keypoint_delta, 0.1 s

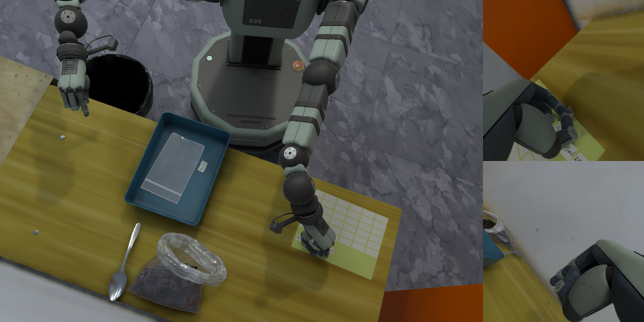R -299 869 419, 10 77 -62, 2 -63 -78, 0, tips 18 37 68, 14 40 104, 5 37 62, -8 34 56. L 239 1004 128, -10 96 -28, -83 8 55, 0, tips 15 -35 90, 16 -45 91, 5 -37 56, -8 -35 50. Camera 1715, 6 94 33, 100 -7 0

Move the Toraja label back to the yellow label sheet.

R500500500t500500500i500500500m500500500r500500500 L500501501495499502503499498t500499499i500501500m500500500r500500501
